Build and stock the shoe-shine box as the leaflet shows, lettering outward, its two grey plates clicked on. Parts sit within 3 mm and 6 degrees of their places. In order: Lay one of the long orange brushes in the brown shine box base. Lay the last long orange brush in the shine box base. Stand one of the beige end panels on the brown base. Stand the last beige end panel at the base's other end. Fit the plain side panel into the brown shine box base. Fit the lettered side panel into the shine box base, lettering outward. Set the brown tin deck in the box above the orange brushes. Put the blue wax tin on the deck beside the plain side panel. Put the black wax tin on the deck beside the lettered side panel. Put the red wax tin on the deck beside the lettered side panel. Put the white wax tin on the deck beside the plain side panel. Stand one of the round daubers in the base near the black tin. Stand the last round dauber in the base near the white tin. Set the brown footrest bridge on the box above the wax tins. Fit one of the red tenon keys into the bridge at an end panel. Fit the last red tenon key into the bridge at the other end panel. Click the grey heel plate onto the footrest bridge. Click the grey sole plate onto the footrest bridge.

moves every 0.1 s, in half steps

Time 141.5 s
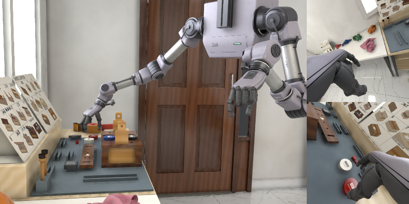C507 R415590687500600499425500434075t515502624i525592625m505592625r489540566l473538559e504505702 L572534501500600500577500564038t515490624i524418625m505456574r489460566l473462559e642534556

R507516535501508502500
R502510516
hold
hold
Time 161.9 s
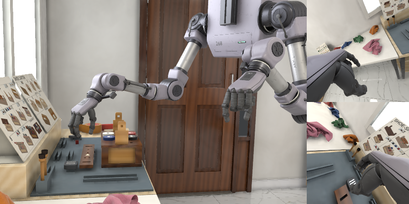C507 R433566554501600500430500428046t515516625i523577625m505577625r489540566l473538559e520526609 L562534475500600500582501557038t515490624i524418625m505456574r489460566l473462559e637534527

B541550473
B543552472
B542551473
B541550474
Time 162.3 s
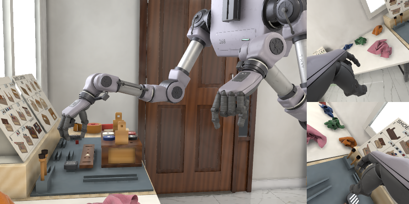C507 R427565538501600499424500434046t515516625i523577625m505577625r489540566l473538559e519526587 L550534449500600500586500550038t515490624i524418625m505456574r489460566l473462559e629534495

B540548474
B537545476
B532539480
R501502504501500502500 B527533482
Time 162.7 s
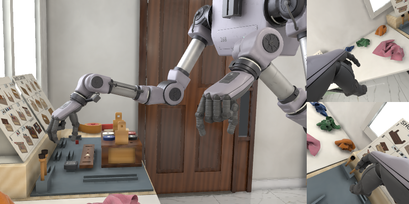C507 R422566525500600500420500440046t515516625i523577625m505577625r489540566l473538559e517526566 L538534428500600500590500544038t515490624i524418625m505456574r489460566l473462559e620534467

B521526486
R501500504 B515519490
B509511494
B504504498
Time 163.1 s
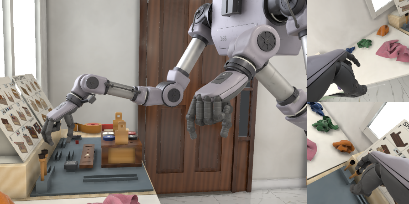C507 R420566521500600500419500442046t515516625i523577625m505577625r489540566l473538559e516526558 L533534420500600500591500542038t515490624i524418625m505456574r489460566l473462559e615534455

hold
hold
hold
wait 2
R495500494
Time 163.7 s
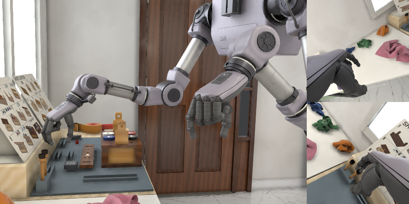C507 R420566521500600500419500442046t515516625i523577625m505577625r489540566l473538559e515526558 L533534420500600500591500542038t515490624i524418625m505456574r489460566l473462559e615534455

R489500483500498500500
R478498466500494500500
R470498452500492500500
R465498446500492500500
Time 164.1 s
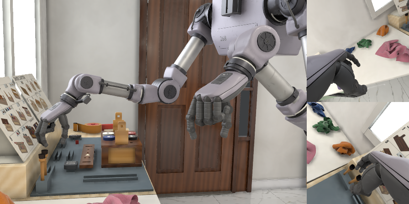C507 R415565515500600500421500439046t515516625i523577625m505577625r489540566l473538559e510522553 L533534420500600500591501542038t515490624i524418625m505456574r489460566l473462559e615534455

R466498448500494500500
R476498460500496500500
R487500477500496500500
R495502491
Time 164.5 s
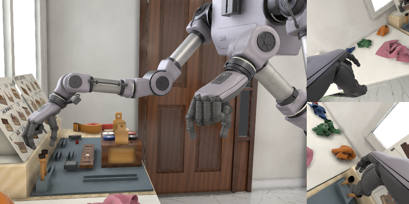C507 R410565506501600500423501436046t515516625i523577625m505577625r489540566l473538559e504515546 L533534420500600500591501542038t515490624i524418625m505456574r489460566l473462559e615534455

R499500498
R500500500
hold
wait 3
R500506500t500505500i500497501m500497500
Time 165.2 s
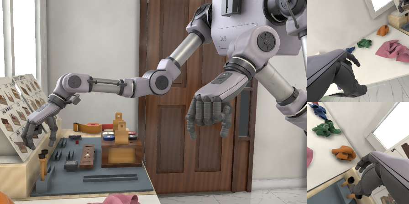C507 R409565505500600500423500436046t515516625i523577625m505577625r489540566l473538559e503514546 L533534420500600500591500542038t515490624i524418625m505456574r489460566l473462559e615534455

R500514500t500506500i500496501m500495500
R500524500t500506500i500495500m500495500
R500534500t500505500i499494500m500495500
R500534500t500505500i499494500m500495500
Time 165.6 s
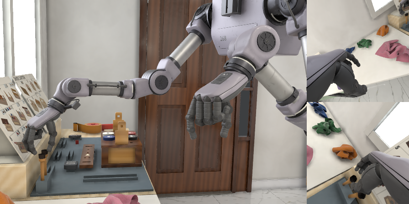C507 R409570505501600500423500436033t515523625i523572626m505572625r489540566l473538559e503514546 L533534420500600500591500542038t515490624i524418625m505456574r489460566l473462559e615534455

R500530500t500504500i499494500m500495500
R500526500t500505500i499494500m500495500
R500520500t500505500i499494500m500495500
R500512500t500505500i499494500m500495500
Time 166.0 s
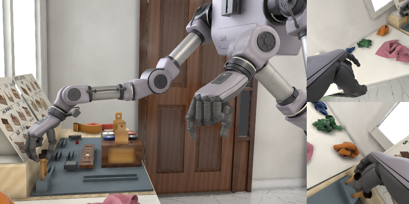C507 R410576505501600500423500436021t515529625i522564626m505565625r489540566l473538559e502513546 L533534420500600500591500542038t515490624i524418625m505456574r489460566l473462559e615534455

R500508500t500505500i499493500m500495500
Rt500501500i499493500m500495500
Rt501506498i500497499m500498499
Rt502515495i500494497m500496497r500500498l500500498
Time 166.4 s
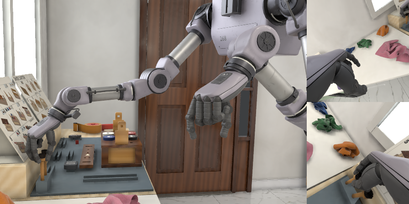C507 R409577505500600500423500436016t514529625i521559627m505561626r489540566l473538559e502513546 L533534420500600500591501542038t515490624i524418625m505456574r489460566l473462559e615534455

Rt503524492i499492496m500493496r500500497
Ri499489496m500491496r500500497l500500497
Ri499488496m500490496r500500497
Rr500500497l500500498
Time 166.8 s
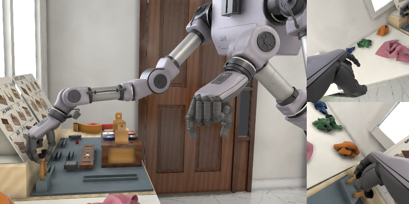C507 R410577505500600500423500436013t515533624i522560626m505562625r489540562l473538556e502513546 L533534420500600500591500542038t515490624i524418625m505456574r489460566l473462559e615534455

Rr500500497l500500498
R500498500r500500497l500500498
R500488500
R498472501r500501497l500501498
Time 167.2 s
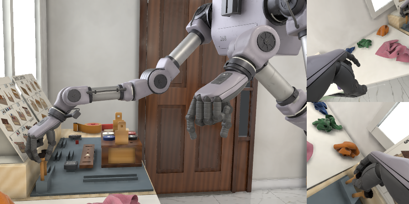C507 R410577505500600500423500436013t515532624i522560626m505562625r489540559l473538554e502513546 L533534420500600500591500542038t515490624i524418625m505456574r489460566l473462559e615534455

R498448501t501514495i499492497m500493497l500501498
R500424500
R500402500t501516495r500501499l500501499
R500392503500502500500t502518494i499491497m500492497r500502499l500501499
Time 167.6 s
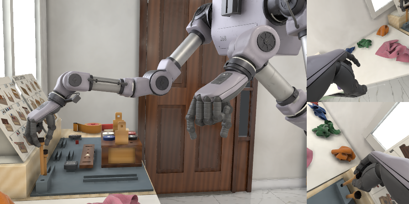C507 R409561506500600500423500436014t514532624i522559625m505562625r488541556l473539552e504514546 L533534420500600500591500542038t515490624i524418625m505456574r489460566l473462559e615534455

R497388512500504500500t502520493i499490496m500491496
R499392524500508500500t503521493i499489496m500490496l500501499
R497406548499514498500
R496420569500522497500
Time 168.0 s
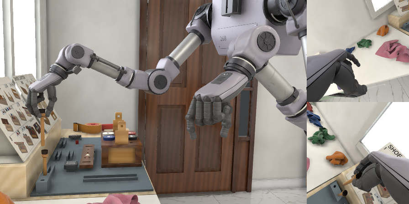C507 R409538511499600499419499441013t514532624i522559625m505562625r488543556l472540551e502514548 L533534420500600500591500542038t515490624i524418625m505456574r489460566l473462559e615534455

R500446590502530499500
R505464603500536500500
R513486607502538499500
R520498609502542499500
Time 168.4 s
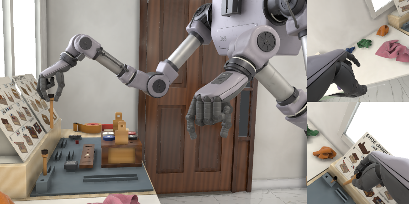C507 R411529533500600500407500464013t515532624i522559625m505562625r488543556l472540551e502518560 L533534420500600500591500542038t515490624i524418625m505456574r489460566l473462559e615534454

R529510604500544500500
R538516603502544499500
R550522595502546499500
R560524588503548500500
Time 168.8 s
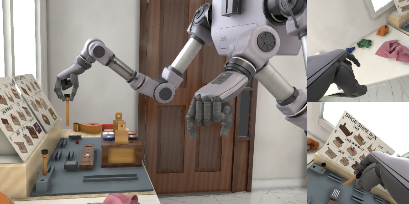C507 R419532555500600500400500497013t515532624i522559625m505562625r488543556l472540551e511525575 L533534420500600500591500542038t515490624i524418625m505456574r489460566l473462559e615534454

R571528579502548499500
R580530572502548499500
R587532558502544499500
R594532551502544499500
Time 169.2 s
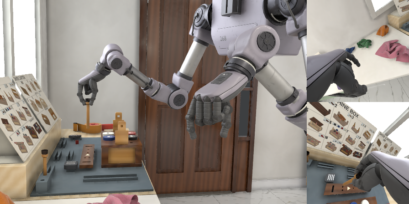C507 R436538571499600501405499532013t515532624i522559625m505562625r488543556l472540551e526532587 L533534420500600500591500542038t515490624i524418625m505456574r489460566l473462559e615534455

R599532541502544499500
R602532532502542499500
R607532522500540497500
R608530517500538497500
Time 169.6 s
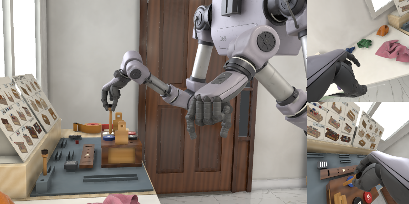C507 R459544578500600501421499561013t515532624i522559625m505562625r488543556l472540551e546536587 L533534420500600500591500542038t515490624i524418625m505456574r489460566l473462559e615534455

R597526510500532497500
R585524504500526497500
R557520501502518499500
R528516500502510499500
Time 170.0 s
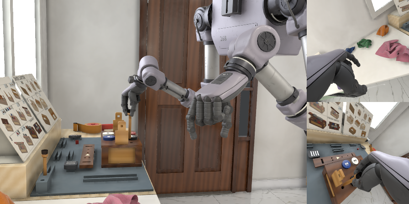C507 R476549580500600501433500574013t515532624i522559625m505562625r488543556l472540551e564537580 L533534420500600500591500542038t515490624i524418625m505456574r489460566l473462559e615534455

R510508500t502518494i499491497m500491496
Rt502514496i499493498m500493497
hold
hold
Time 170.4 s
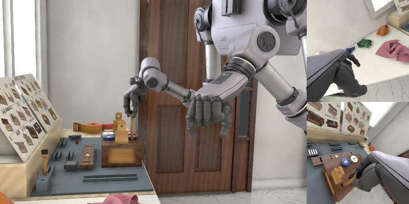C507 R478550580501600501435499576014t515532624i522560626m505562625r488543556l472540551e565537579 L533534420500600500591500542038t515490624i524418625m505456574r489460566l473462559e615534455

hold
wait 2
R498506501
R498510501498500501500
R498512501
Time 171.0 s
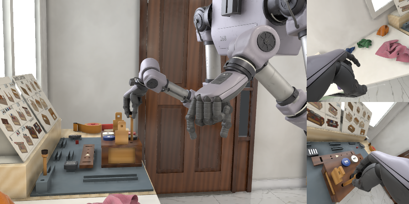C507 R478551580501600501435500576014t515532624i522560626m505562625r488543556l472540551e565537580 L533534420500600500591500542038t515490624i524418625m505456574r489460566l473462559e615534455

R500510500
R499508498
R500508500
R500508500
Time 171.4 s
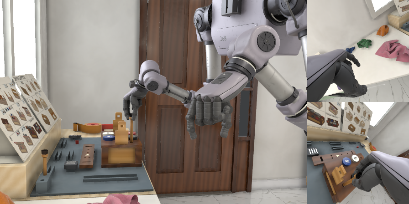C507 R478553580500600501435500576014t515532624i522560626m505562625r488543556l472540551e566536580 L533534420500600500591500542038t515490624i524418625m505456574r489460566l473462559e615534455

R500506500
R500506500
R500506500
hold
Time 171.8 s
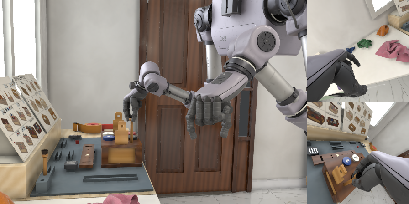C507 R478555580500600501435500576014t515532624i522560626m505562625r488543556l472540551e567536580 L533534420500600500591500542038t515490624i524418625m505456574r489460566l473462559e615534455

hold
hold
R500514500
R500530500
